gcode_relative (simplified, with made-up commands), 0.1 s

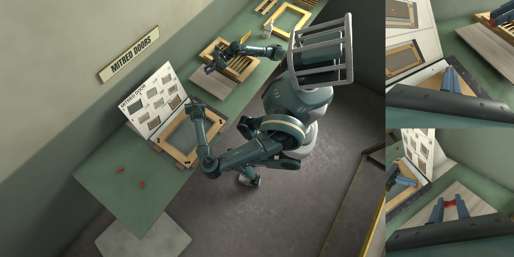R 512 -161 97, 59 54 -60, 68 -73 0, 27. L 515 47 34, 42 -70 -58, -86 -51 -1, 0. Base. Camera 240 709 1131, 17 -41 -90, -92 -40 1

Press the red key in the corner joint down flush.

T1 G91 G1 X0.0 Y0.0 Z0.0 A0.0 B0.0 C0.0 S0.0
T2 G91 G1 X-0.2 Y0.4 Z6.9 A0.0 B0.0 C0.0 S0.1
